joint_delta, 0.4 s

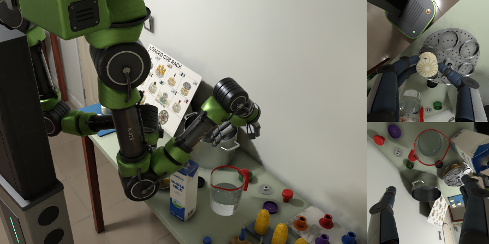R joints 26 -1 138 13 -94 -163, 445 -322 1167, 18 29 -94, -86 50 -1, 126, tips 0 -75 145, 12 74 147, -12 74 147. L joints -61 -1 108 -42 -108 -96, 317 -61 993, 0 0 -100, 81 59 0, 35, tips 0 27 145, 12 -25 146, -12 -26 147. Torso joints 785. Base. Camera -398 -859 1902, 61 55 -57, 69 -72 3

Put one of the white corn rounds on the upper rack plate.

Rt500499500i500500500m500500500 L503494471507528522485t500488496i500510497m500511497 B500500500
